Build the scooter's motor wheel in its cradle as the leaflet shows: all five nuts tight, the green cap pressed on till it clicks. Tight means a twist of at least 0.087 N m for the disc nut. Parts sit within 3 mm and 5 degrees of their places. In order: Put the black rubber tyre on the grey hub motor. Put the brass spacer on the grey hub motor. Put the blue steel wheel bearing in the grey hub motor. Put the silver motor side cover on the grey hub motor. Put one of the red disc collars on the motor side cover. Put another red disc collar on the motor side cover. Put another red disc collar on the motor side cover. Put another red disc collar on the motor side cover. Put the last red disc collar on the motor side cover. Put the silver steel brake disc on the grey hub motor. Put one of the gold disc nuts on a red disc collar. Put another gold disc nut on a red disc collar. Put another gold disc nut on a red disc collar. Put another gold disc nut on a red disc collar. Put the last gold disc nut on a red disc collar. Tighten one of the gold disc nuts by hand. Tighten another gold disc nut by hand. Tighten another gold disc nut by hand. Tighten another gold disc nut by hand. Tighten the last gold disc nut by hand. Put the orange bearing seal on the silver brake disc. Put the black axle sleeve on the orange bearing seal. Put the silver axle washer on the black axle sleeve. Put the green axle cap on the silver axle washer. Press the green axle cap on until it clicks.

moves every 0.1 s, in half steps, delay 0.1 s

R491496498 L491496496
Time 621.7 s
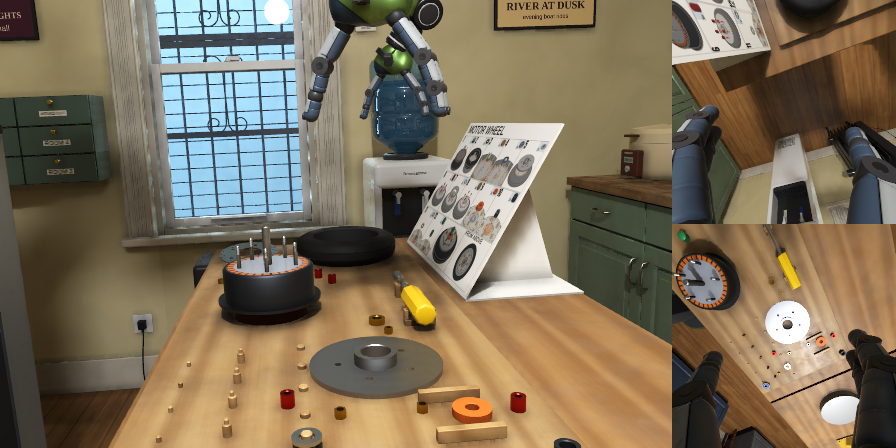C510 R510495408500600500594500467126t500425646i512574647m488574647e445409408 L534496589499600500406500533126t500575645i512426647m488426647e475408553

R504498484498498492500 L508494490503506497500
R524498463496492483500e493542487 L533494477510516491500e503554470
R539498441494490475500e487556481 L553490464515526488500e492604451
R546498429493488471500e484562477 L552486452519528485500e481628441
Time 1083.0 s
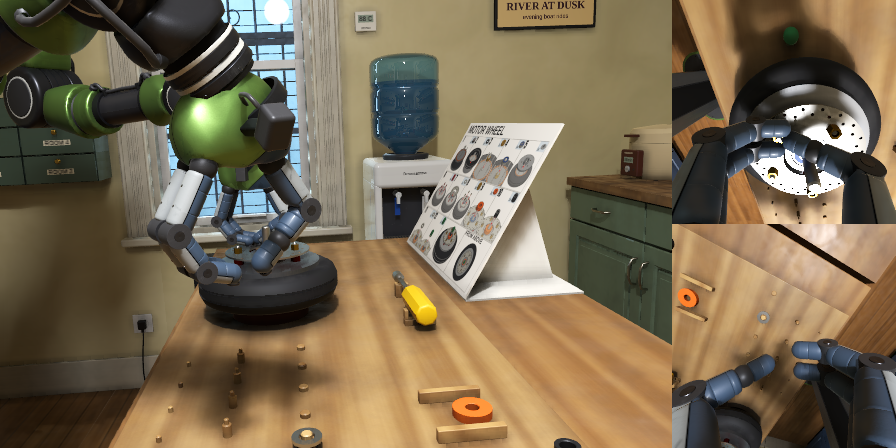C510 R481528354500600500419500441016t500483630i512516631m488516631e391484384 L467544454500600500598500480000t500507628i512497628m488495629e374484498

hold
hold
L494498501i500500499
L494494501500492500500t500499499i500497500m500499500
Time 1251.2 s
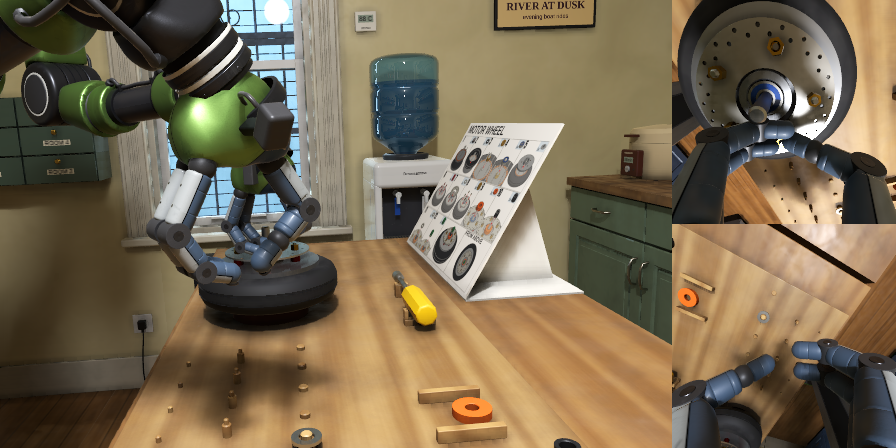C510 R481528354500600500419500441016t500483630i512516631m488516631e391484383 L475543437500600500592500461000t500507627i512500626m488488631e386484490

Lt500488494m500519488
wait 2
L495508503t500494497i500503498m500510494
L495504503t500501500i500501500m500501500
L495502503t500502500i500499500m500499500
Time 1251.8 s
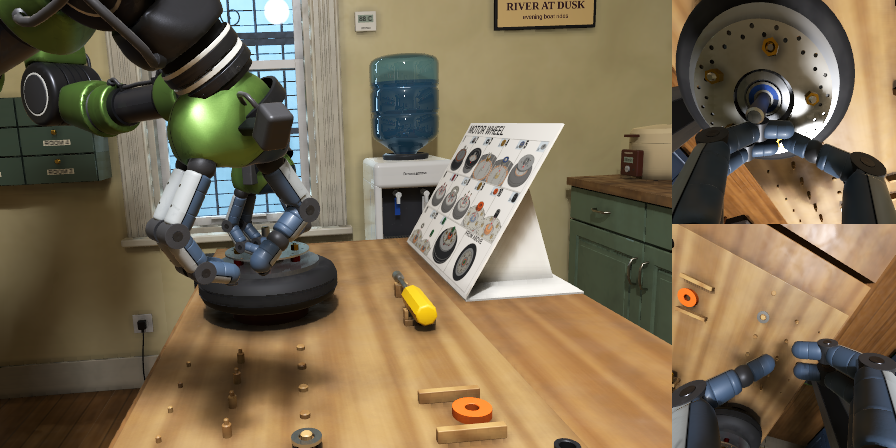C510 R481528354500600500419500441016t500483630i512516631m488516631e391484383 L475543437500600500592500461000t500507627i512500627m488488631e386484490

L494498501t500503500i500497500m500497500
L496496501t500504500i500496500m500495500
Lt500506501i500490501m500494500
Lt500507502i500489502m500499499
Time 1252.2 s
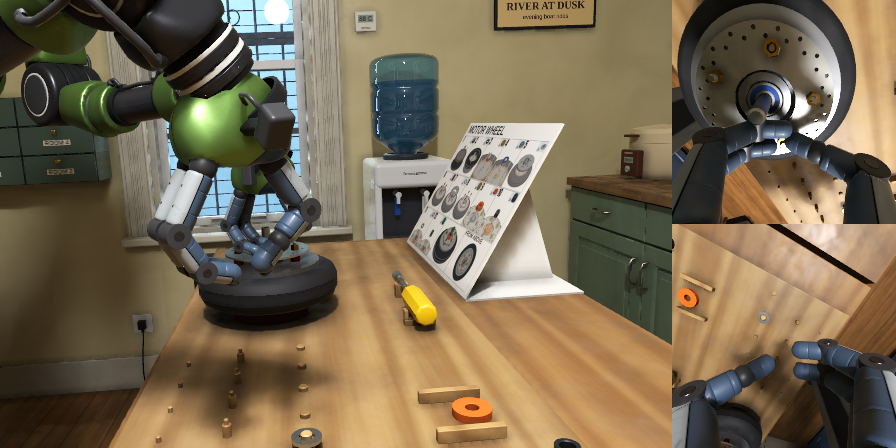C510 R481528354500600500419500441016t500483630i512516631m488516631e391484383 L475543437500600500592500460003t500511627i512497627m488485631e386484491

Lt500504502i500491503
hold
Li500497502m500501500
hold
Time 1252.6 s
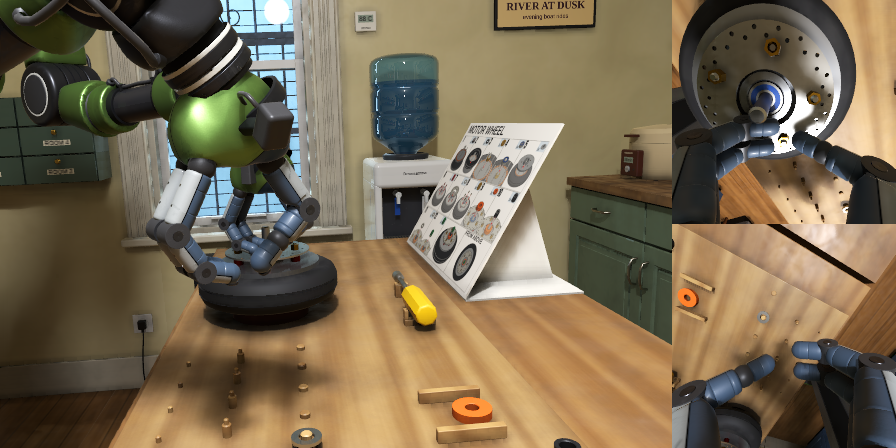C510 R481528354500600500419500441016t500483630i512516631m488516631e391484384 L475543437500600500592500460014t500516629i512486630m488485631e386484491

hold
L497498503500468500500
L494498501500436500500
L492498502500412500500
L494498501500402498500
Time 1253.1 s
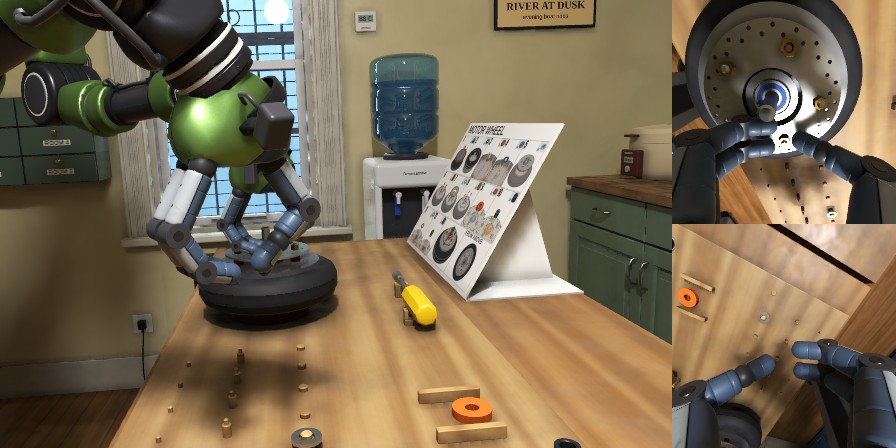C510 R481528354500600500419500441016t500483630i512516631m488516631e391484384 L474543437499600500599501485014t500516629i512486630m488485631e386484490

L496498501500400498500
L496498499501398498500
L495498497502398500500
L495498497502398500500
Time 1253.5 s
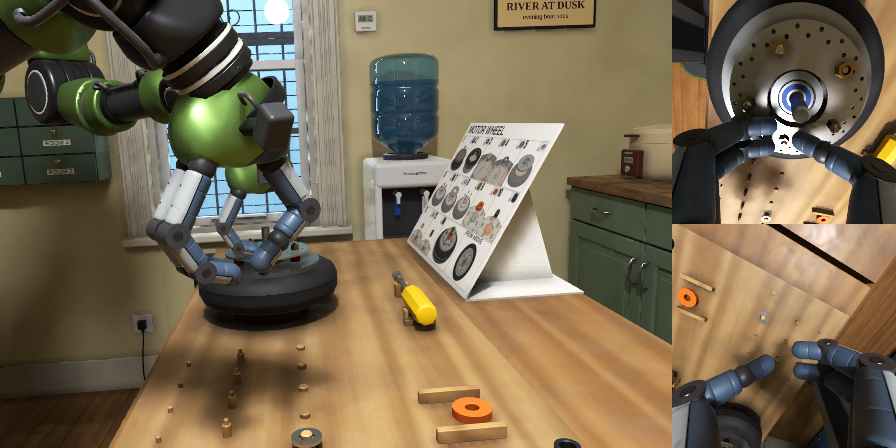C510 R481528354500600500419500441016t500483630i512516631m488516631e391484384 L473543437500600500591500541014t500516629i512486630m488485631e391483485

L495498497500398500500
L495498497500404500500
L496498499500430500500
hold
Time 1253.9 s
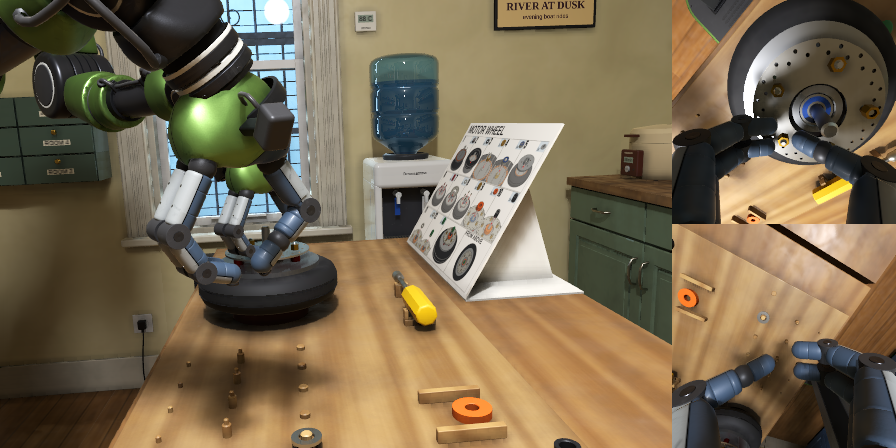C510 R481528353500600500419500441016t500483630i512516631m488516631e391484384 L473543436500600499558500581014t500516629i512485630m488485631e397481479

hold
hold
L499500502500498500500
hold
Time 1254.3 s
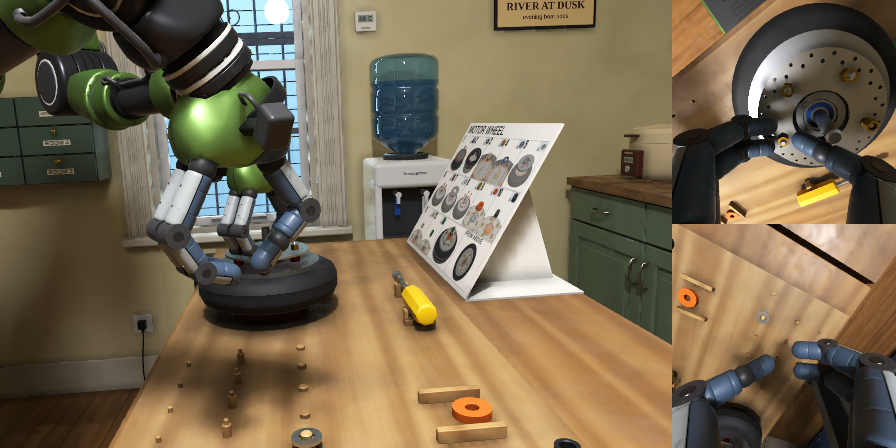C510 R481528354500600500419500441016t500483630i512516631m488516631e391484384 L473543436500600500553500585014t500516629i512485630m488485631e398480478

hold
hold
Lt500496500i500505500m500505500
hold
Lt500496500i500505500m500505500
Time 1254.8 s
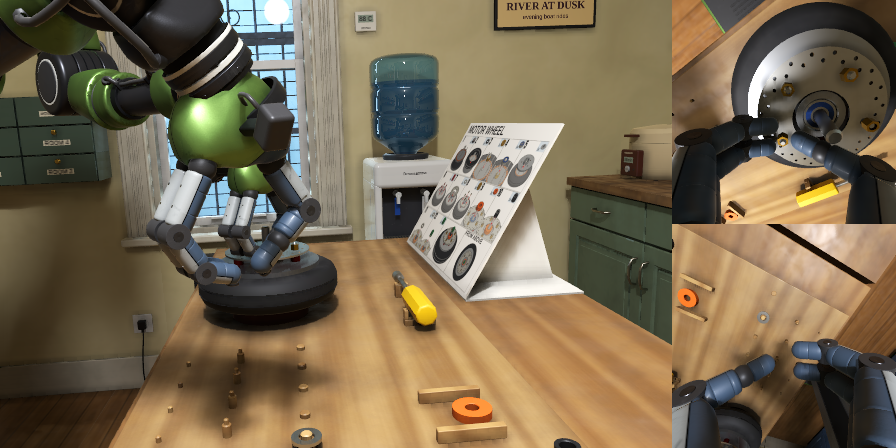C510 R481528353500600500419500441016t500483630i512516631m488516631e391484384 L473543436500600500552500585008t500513629i512489631m488488631e398480478

Lt500496500i500505500m500505500
Lt500496501i500505500m500500499
Lt500500501i500502500m500501499
Lt500495496i500503498m500506497
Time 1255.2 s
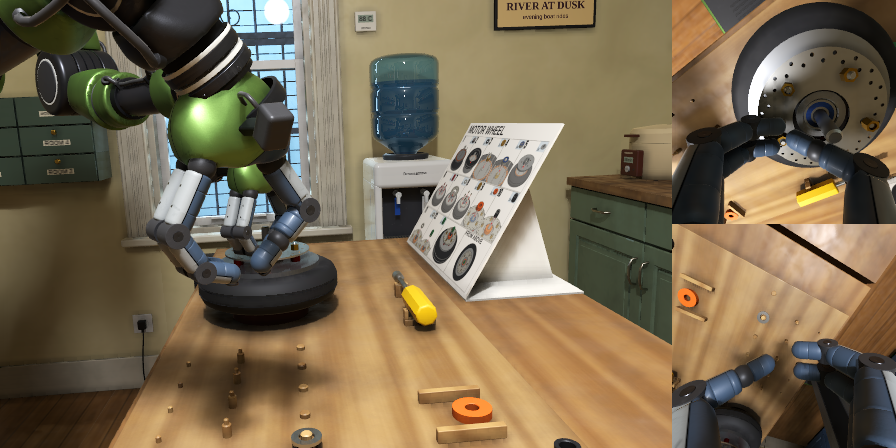C510 R481528353500600500419500441016t500483630i512516631m488516631e391484384 L473543436500600500552500585002t500510630i512494631m488489631e398480478

Lt500490491i500506495m500511494
Lt500493495i500504497m500508496
Lm500509496
Lt500497499m500508496
Lt500496499m500509496
Lt500495498i500502500m500510495
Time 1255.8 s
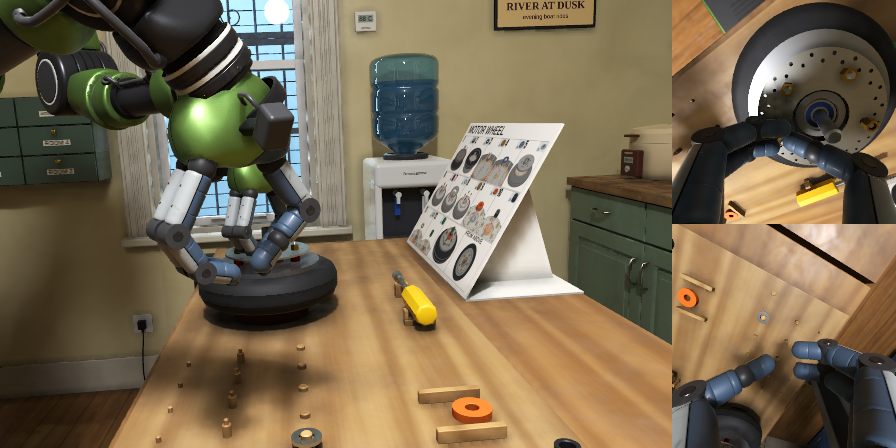C510 R481528353500600500419500441016t500483630i512516631m488516631e391484384 L473543436500600500552500585000t500508627i512498628m488490631e398480478

Lt500493497i500503499m500511494
Lt500491494i500505497m500513492
L498504500t500489493i500505496m500515491
L498506500t500488492i500506496m500516490
L496510501t500488491i500506496m500517489
L496512501t500487491i500506496m500518489
L496514501
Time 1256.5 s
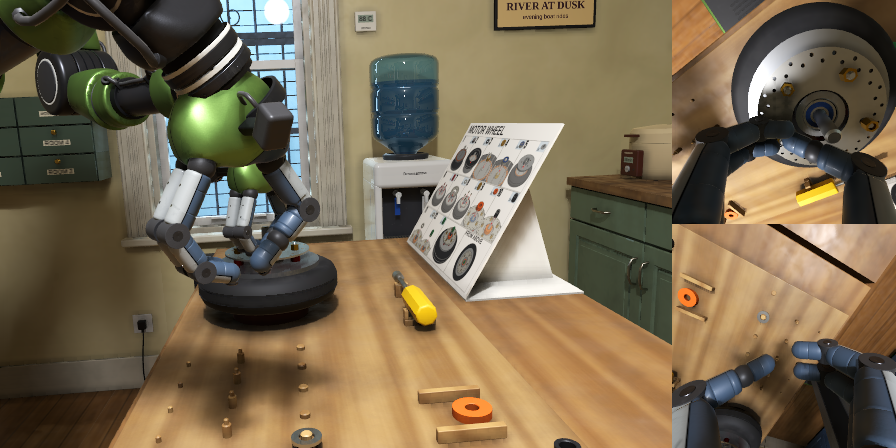C510 R481528354500600500419500441016t500483630i512516631m488516631e391484384 L473543436500600499552500585000t500507627i512500626m488489631e398480478

Lt500487492
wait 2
L499512502502524501500t500486491m500517491
L499512502502550501500
L499512504500570502500
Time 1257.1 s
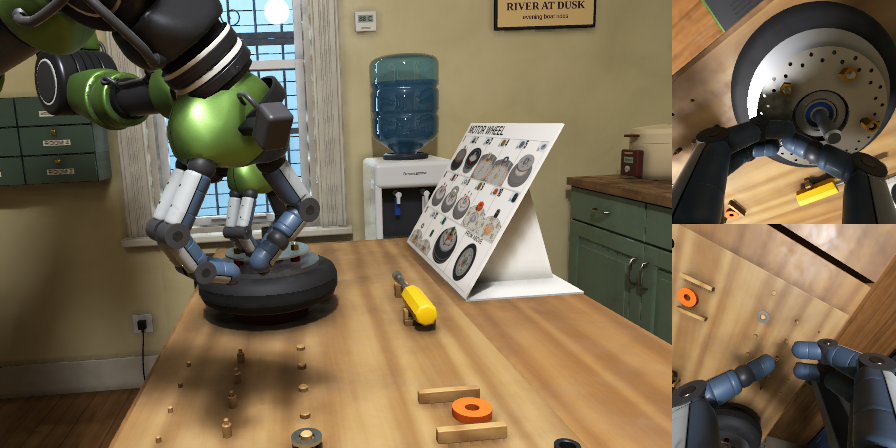C510 R481528354500600500419500441016t500483630i512516631m488516631e391484383 L473543436500600500557500582000t500507627i512501626m488489631e397481479

L499512502500576502500
L499510502500578500500
L499510502502578500500
L499510502502580500500
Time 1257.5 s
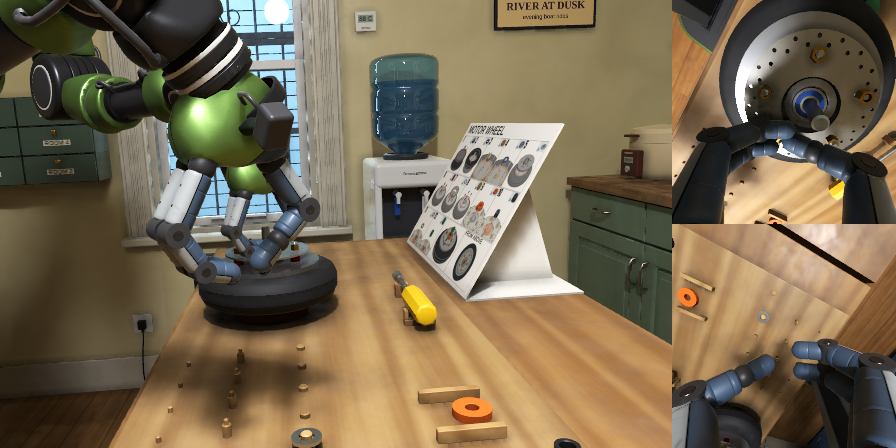C510 R481528354500600500419500441016t500483630i512516631m488516631e391484383 L474543437500600499585501553000t500507627i512501626m488488632e392482484

L499510502502576500500
L497510503500556500500
Li500505497m500518489
hold
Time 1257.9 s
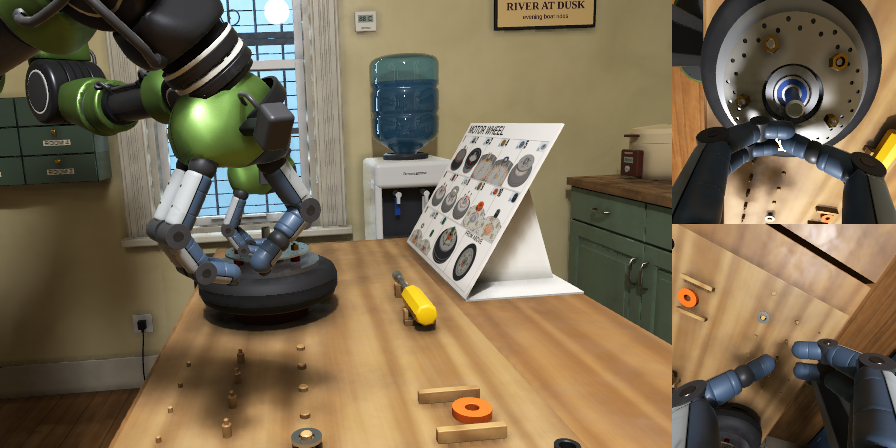C510 R481528353500600500419500441016t500483630i512516631m488516631e391484383 L475543436500600499598500517000t500506625i512501626m488489632e389483487

L493510506502504500500
Lt500489493m500518488
hold
Lt500494497i500503499m500510495
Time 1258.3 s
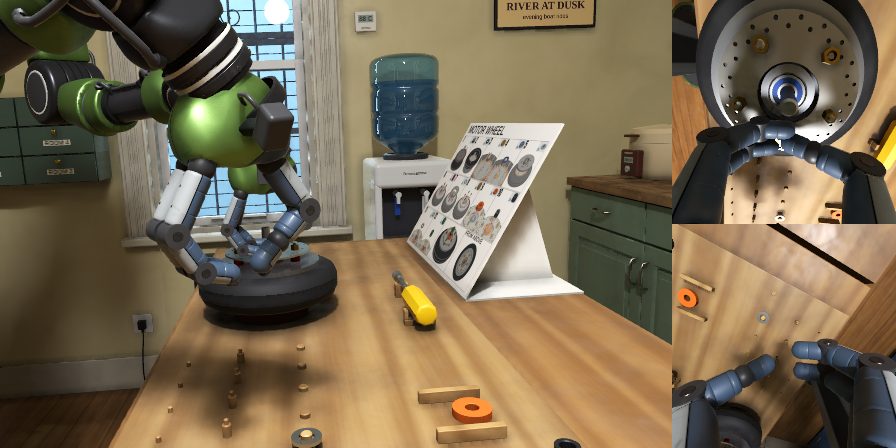C510 R481528353500600500419500441016t500483630i512516631m488516631e391484383 L475543436500600500599500515000t500506625i512501626m488489632e389483487

L493506506t500499500i500501500m500501500
L493504506t500502500i500499500m500499500
L493500506t500503500i500497500m500497500
L493498506t500504500i500496500m500495500
Lt500507502i500490502m500494500
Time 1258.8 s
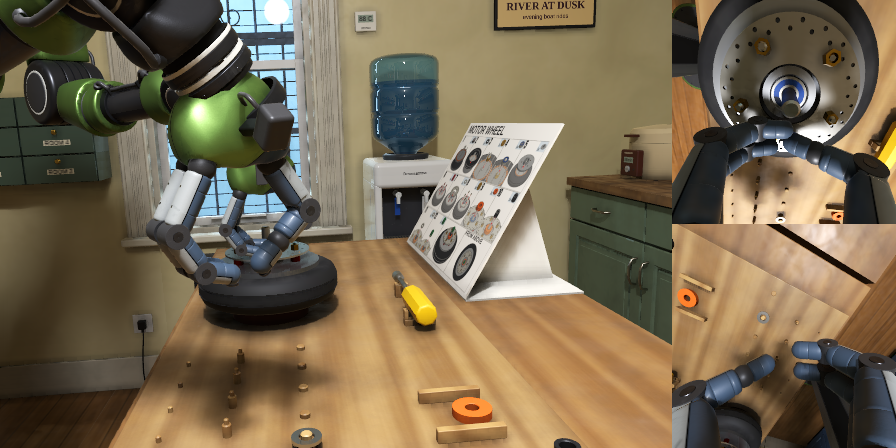C510 R481528353500600500419500441016t500483630i512516631m488516631e391484383 L474543437500600500599500515000t500509625i512498626m488487632e388483487

L496496501t500506503i500489503
Lt500504503i500491503m500499499
Lt500502502i500494502m500501499
Lt500502501m500502499
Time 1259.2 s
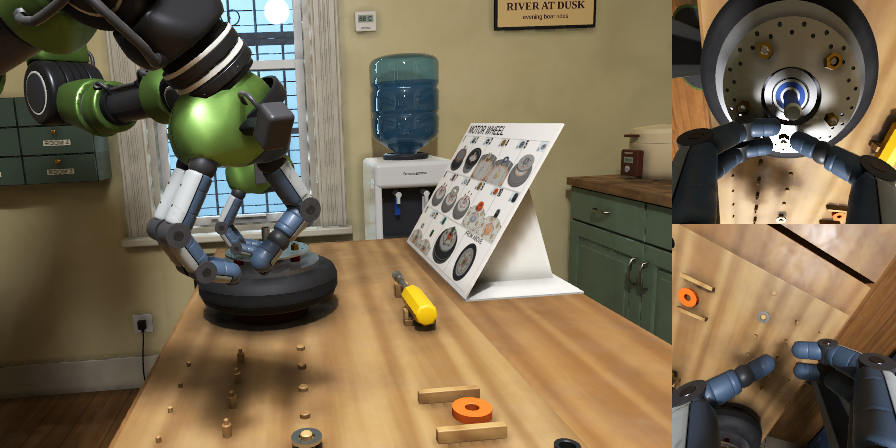C510 R481528354500600500419500441016t500483630i512516631m488516631e391484384 L474543437500600500599500514012t500515628i512487630m488483631e388483488

Lt500501501
hold
L499500502500496500500
L497500503500476500500
L496498501500452500500
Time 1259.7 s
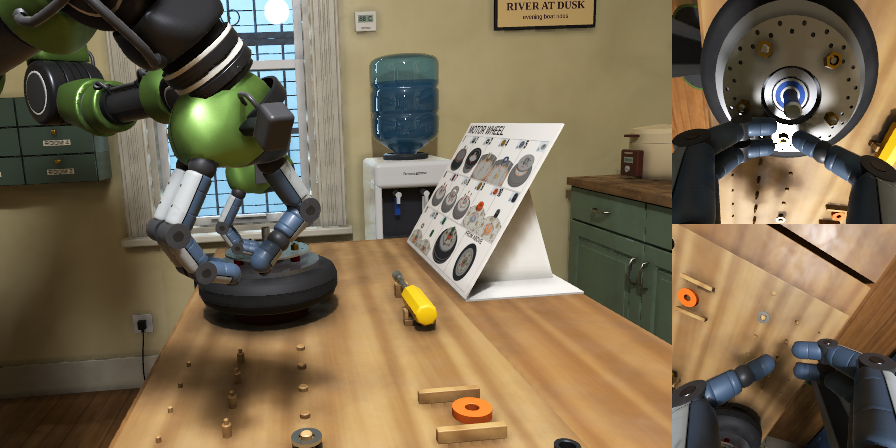C510 R481528354500600500419500441016t500483630i512516631m488516631e391484384 L474543437500600500598500518014t500516629i512485630m488485631e388483487

L494498500500434500500
L496498499500426500500
L494500500500424500500
L496498499500422500500
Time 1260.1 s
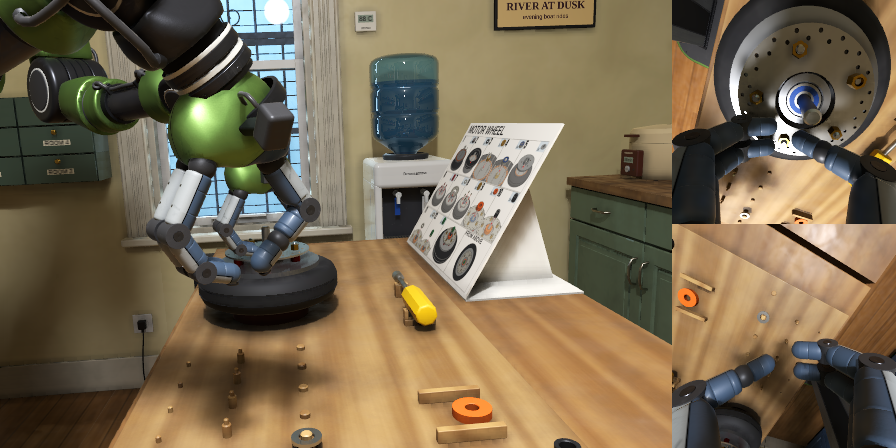C510 R481528353500600500419500441016t500483630i512516631m488516631e391484384 L473543437500600500585501553014t500516629i512485630m488485631e392482483

L496498499500422500500
L496498499502426500500
L496498499502448500500
hold
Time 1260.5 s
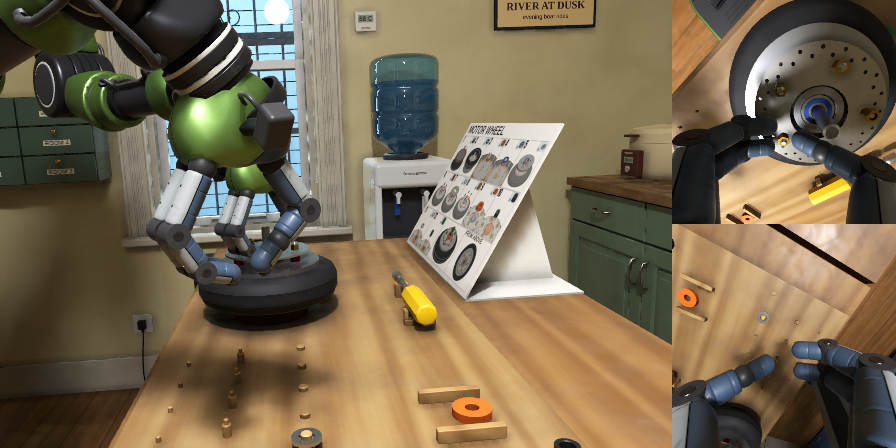C510 R481528353500600500419500441016t500483630i512516631m488516631e391484384 L473543436500600500556500583014t500516629i512485630m488485631e397480478

L499498502500490500500
hold
hold
hold
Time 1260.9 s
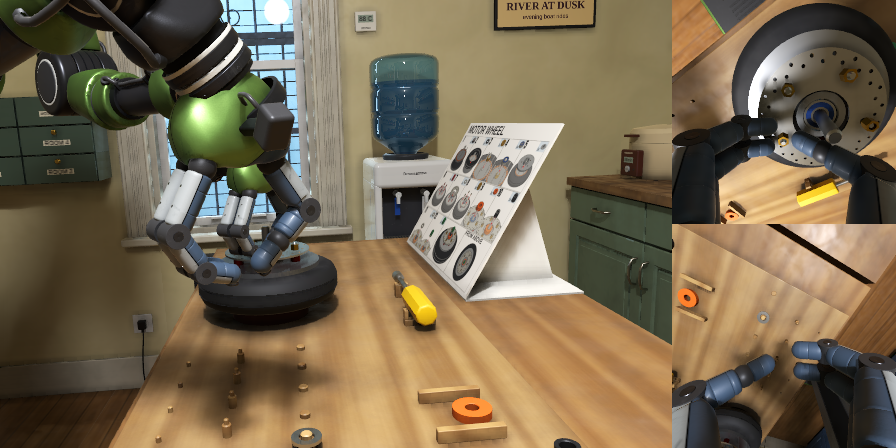C510 R481528354500600500419500441016t500483630i512516631m488516631e391484384 L473543436500600500553500585014t500516629i512485630m488485631e398480478

hold
Lt500495500i500504501m500505500
hold
Lt500495500i500505500m500505500
Lt500495500i500505500m500505500
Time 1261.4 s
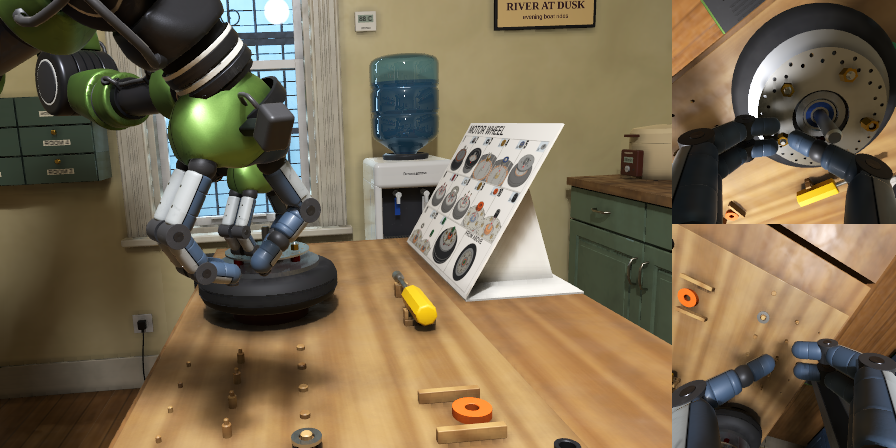C510 R481528353500600500419500441016t500483630i512516631m488516631e391484384 L473543436500600500553500585005t500511630i512489631m488489631e398480478

Lt500499500i500505500m500501500
Lt500501500i500505500
Lt500496497i500502498m500504497
Lt500489493i500505496m500509495
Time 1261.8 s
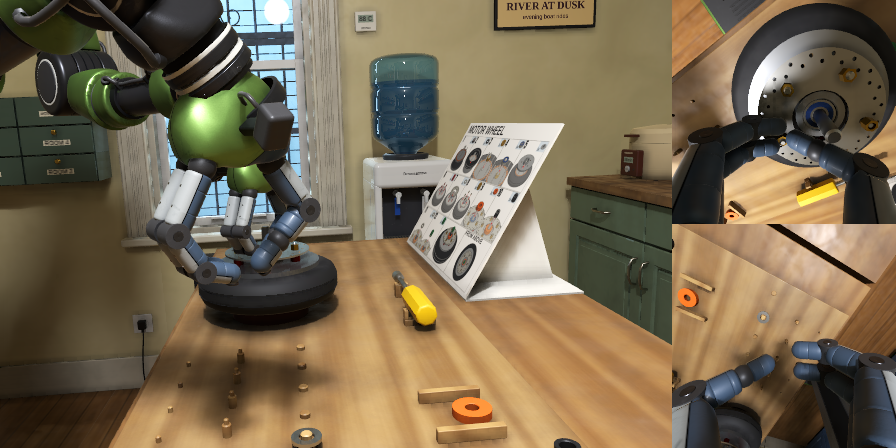C510 R481528353500600500419500441016t500483630i512516631m488516631e391484384 L473543436500600500553500585001t500510629i512494630m488489631e398480478

Lt500483488i500509493m500514492
Lt500485489i500509494m500515491
hold
Lm500516490
hold
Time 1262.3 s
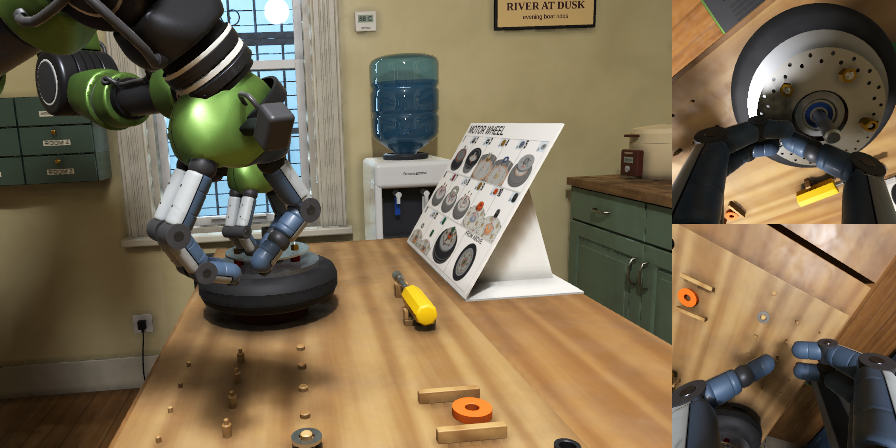C510 R481528354500600500419500441016t500483630i512516631m488516631e391484384 L473543436500600500553500585000t500507627i512499626m488489631e398480478

L496504501
L496506501
L496510501
L496512501
L496512501
L496512501
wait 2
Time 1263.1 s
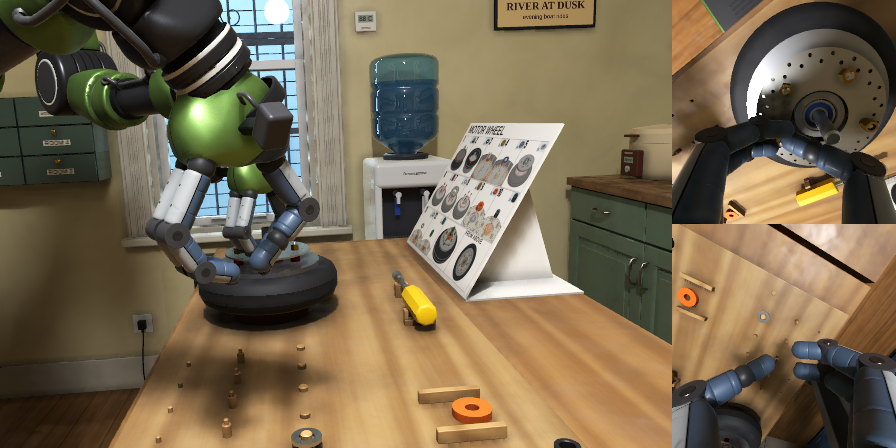C510 R481528354500600500419500441016t500483630i512516631m488516631e391484384 L473543437501600499553500585000t500506627i512500626m488488631e398480478

L498512500500524502500
L499512502500548502500
L499512502500568502500
L499510502502576500500t500487492m500518490
L499510502502578500500
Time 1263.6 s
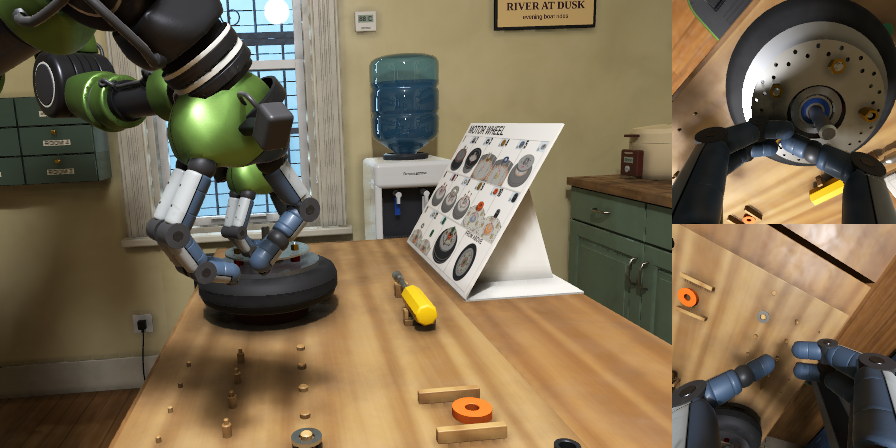C510 R481528354500600500419500441016t500483630i512516631m488516631e391484384 L473543437500600499572501570000t500506626i512500626m488488631e394482481

L500510502502580500500
L500510502500580500500
L500508500500576500500
L500508500500554500500
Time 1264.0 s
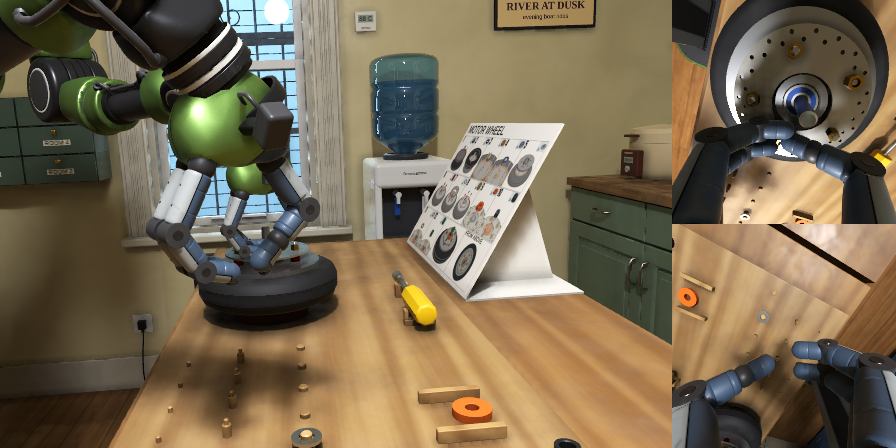C510 R481528354500600500419500441016t500483630i512516631m488516631e391484383 L474544438500600500595501533000t500506626i512500626m488488631e390483486

hold
hold
hold
hold
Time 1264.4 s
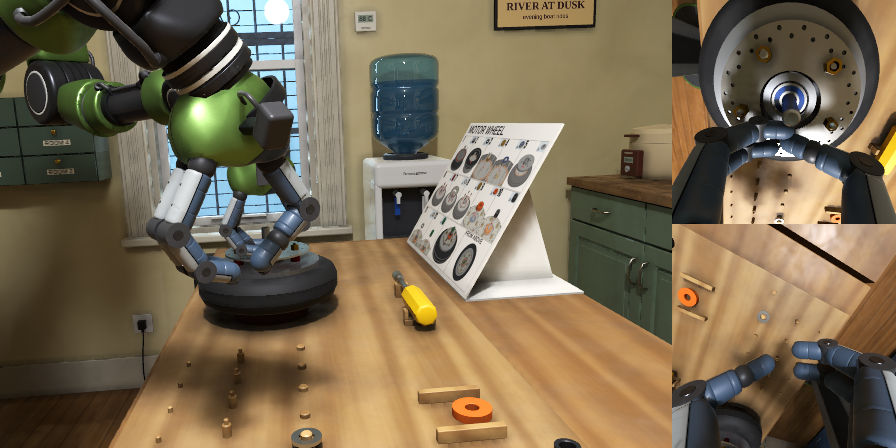C510 R481528354500600500419500441016t500483630i512516631m488516631e391484383 L474544438499600500599501515000t500505626i512500626m488489630e388483488

L499504496t500491495i500504498m500514493
L497500497t500497498i500501499m500505498
L497498497t500501500i500499500m500499500
L499496496t500502500i500498500m500498500
L499494496t500503500i500497500m500496500
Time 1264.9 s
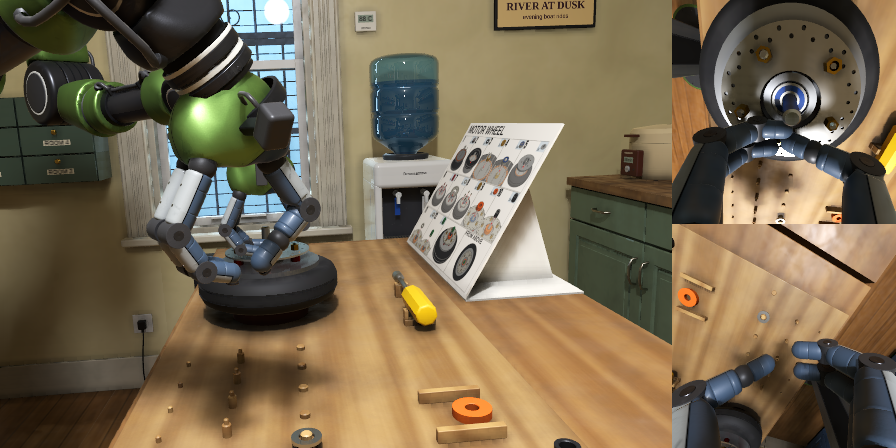C510 R481528354500600500419500441016t500483630i512516631m488516631e391484383 L474544438499600500599501515000t500506626i512498626m488487631e388483488

Lt500504500i500496500m500496500
Lt500508502i500491502m500496500
Lt500508503i500490503m500499500
Lt500505503i500492503m500501500
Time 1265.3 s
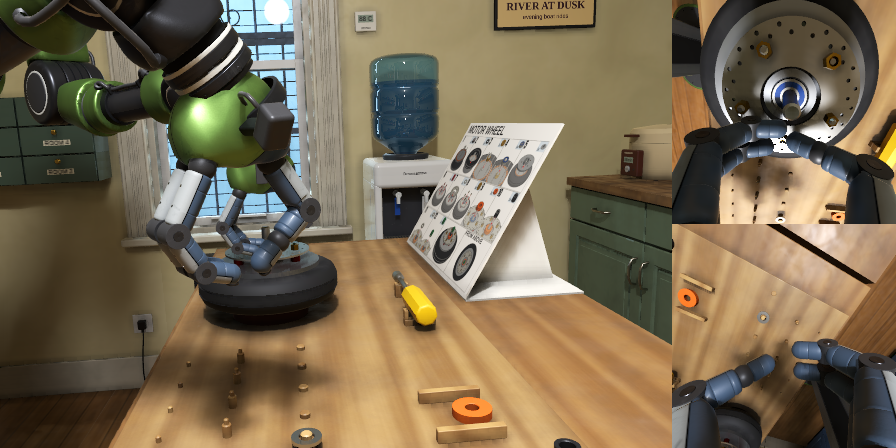C510 R481528353500600500419500441016t500483630i512516631m488516631e391484383 L474543437499600500599501515010t500514628i512490628m488483631e388483487

hold
Li500498502
hold
L498498500500488500500i500499501
L496498501500462500500
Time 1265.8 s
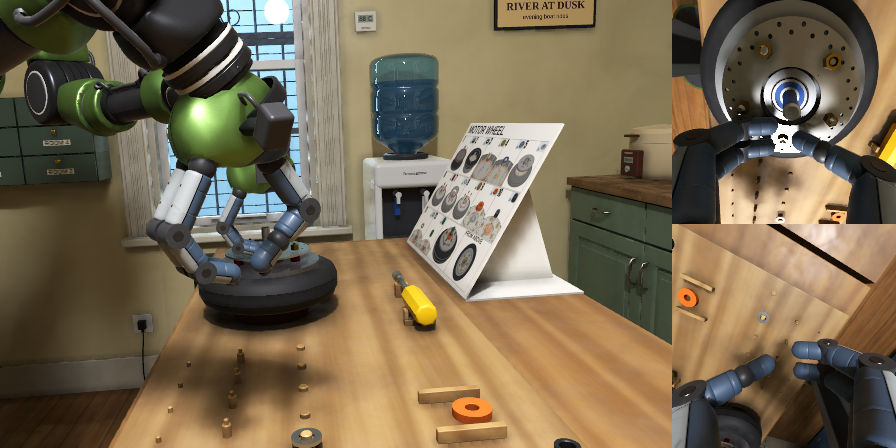C510 R481528354500600500419500441016t500483630i512516631m488516631e391484383 L474543437499600500599501516014t500516629i512486631m488485631e388483487

L494498500500438500500
L494498500501424498500
L494500501502418500500
L496498499502418500500
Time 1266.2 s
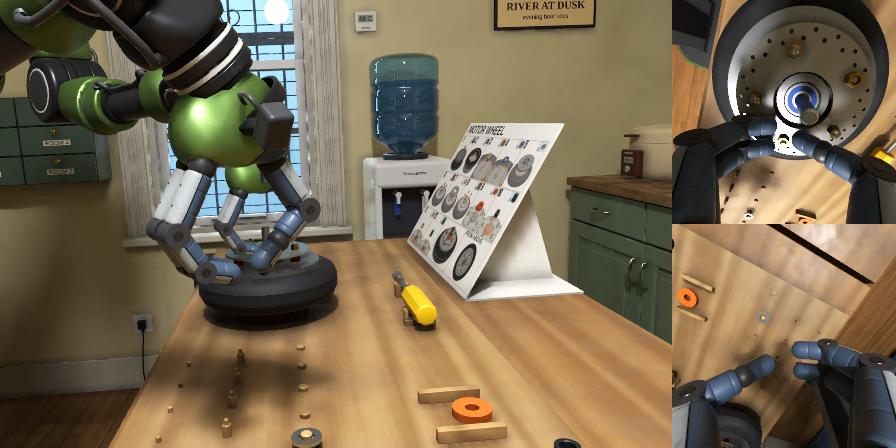C510 R481528354500600500419500441016t500483630i512516631m488516631e391484384 L473543437500600500586500551014t500516629i512485631m488485631e392482484

L496498499500432500500
L498498500500456500500
hold
hold
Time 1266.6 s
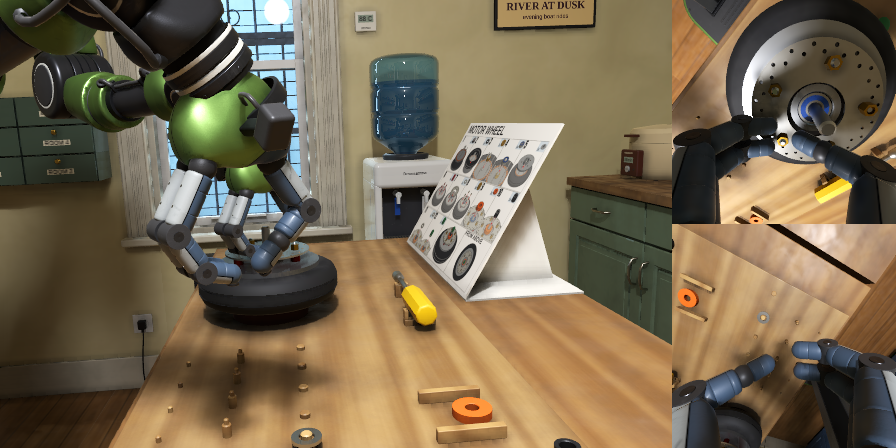C510 R481528353500600500419500441016t500483630i512516631m488516631e391484384 L473543437500600500566500575014t500516629i512485631m488485631e396481480

hold
hold
L496498501500482500500
L496498499500466500500
L498498499500466500500
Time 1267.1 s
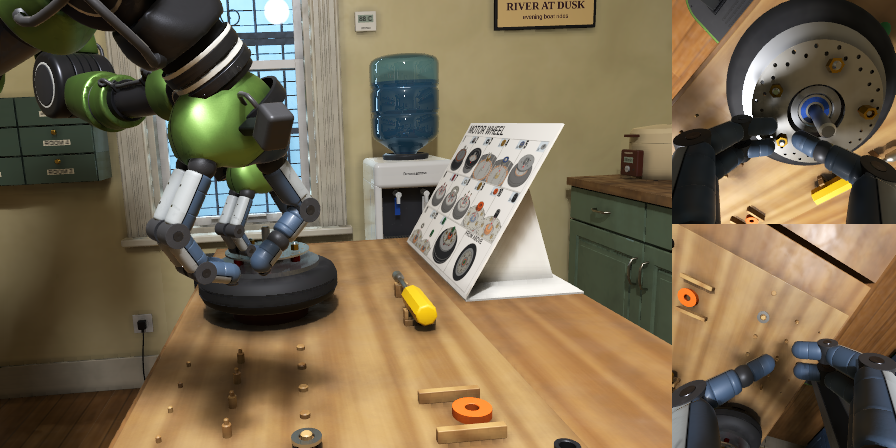C510 R481528354500600500419500441016t500483630i512516631m488516631e391484384 L473543437500600500563500578014t500516629i512485631m488485631e397481479

L498500499
hold
L496500501
hold
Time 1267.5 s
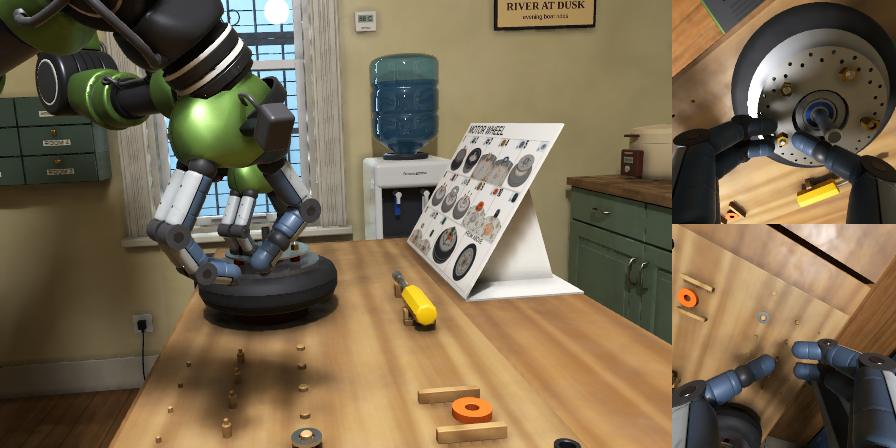C510 R481528353500600500419500441016t500483630i512516631m488516631e391484384 L473543436500600500553500585014t500516629i512485631m488485631e398480478

hold
Lt500495500i500505500m500505500
hold
Lt500495500i500505500m500505500
Lt500495500i500505500m500505500
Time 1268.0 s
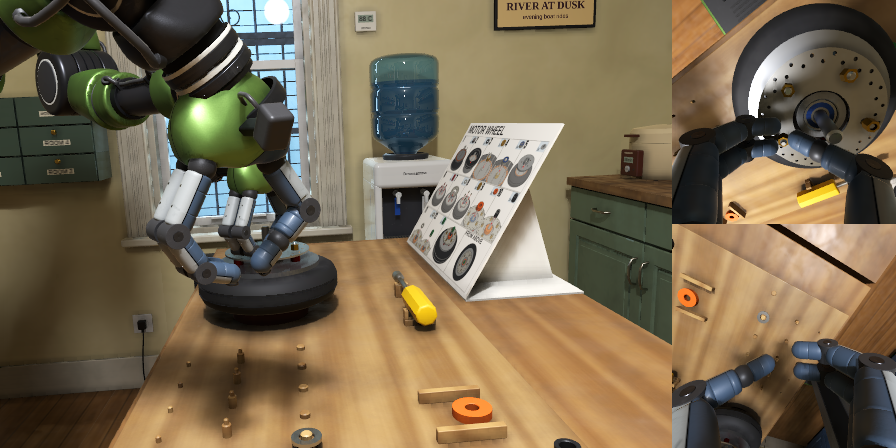C510 R481528353500600500419500441016t500483630i512516631m488516631e391484384 L473543436500600500553500585005t500512630i512490631m488489631e398480478

Lt500501500i500505500m500501500
Lt500499499i500500499
Lt500493495i500504497m500506496
Lt500486491i500508495m500510494
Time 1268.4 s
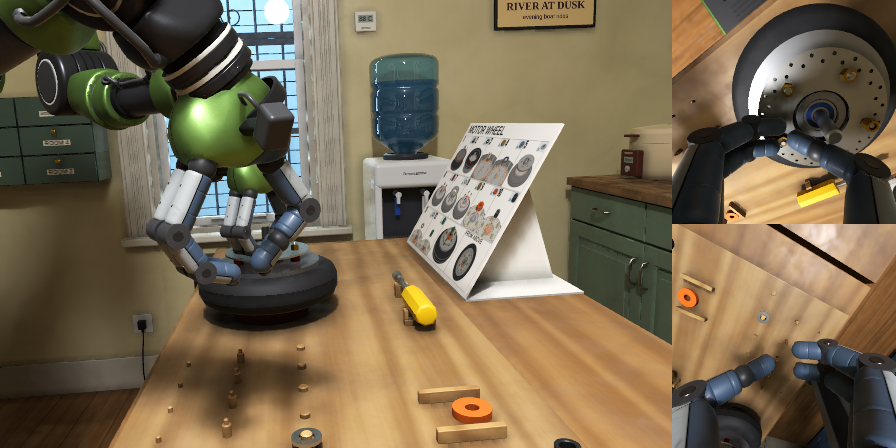C510 R481528353500600500419500441016t500483630i512516631m488516631e391484384 L473543436500600500553500585001t500510629i512493630m488490631e398480478

Lm500510494
Lt500490494m500512493
Li500504498m500513493
Lt500490494
Lt500489494i500504498m500514492
Lt500488493i500504497m500515491
hold
Lt500487492i500505497m500516490
